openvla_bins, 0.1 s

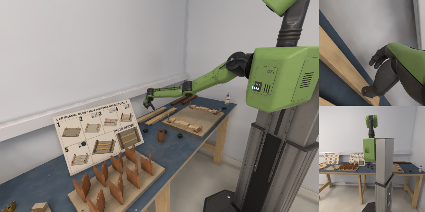R -78 16 1268, 37 63 68, -76 -22 62, 57, tips 15 11 124, 24 83 126, 6 83 125, -10 40 67. Base. Camera 567, -3 -93 -37

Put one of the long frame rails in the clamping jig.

128 128 128 128 128 128 153 128 128 128 128 128 128 128 128 128 128 128 128 128 128 128
